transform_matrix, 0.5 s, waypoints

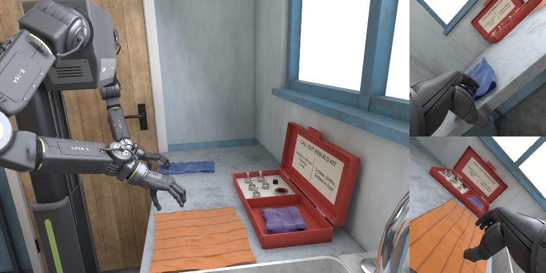R 295 -232 117, 21 0 -98, 98 0 21, 53, tips 13 6 105, 18 72 106, 3 73 106, -11 73 103, -23 74 92. L 228 285 0, 37 0 -93, -93 0 -37, 62, tips 13 0 105, 17 -74 105, 4 -74 105, -10 -72 102, -23 -73 92. Base. Camera 348 -926 514, 8 96 -28, 99 -9 -5
right matrix: -0.004 0.978 0.208 0.295 1.000 0.004 0.002 -0.232 0.001 0.208 -0.978 0.117; gripper: 0.053; thumb: 0.013 0.006 0.105; index: 0.018 0.072 0.106; middle: 0.003 0.073 0.106; ring: -0.011 0.073 0.103; little: -0.023 0.074 0.092
left matrix: 0.004 -0.928 0.372 0.228 -1.000 -0.004 0.001 0.285 0.000 -0.372 -0.928 0.000; gripper: 0.062; thumb: 0.013 0.000 0.105; index: 0.017 -0.074 0.105; middle: 0.004 -0.074 0.105; ring: -0.010 -0.072 0.102; little: -0.023 -0.073 0.092
base: 0.000 0.000 0.000

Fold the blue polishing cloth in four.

right matrix: -0.004 0.978 0.207 0.295 1.000 0.004 0.002 -0.232 0.001 0.207 -0.978 0.117; little: -0.023 0.075 0.091
left matrix: 0.004 -0.930 0.368 0.223 -1.000 -0.004 0.001 0.285 0.000 -0.368 -0.930 0.002; gripper: 0.043; thumb: 0.013 -0.010 0.104; index: 0.017 -0.065 0.105; middle: 0.004 -0.067 0.106; ring: -0.010 -0.064 0.102; little: -0.023 -0.066 0.092
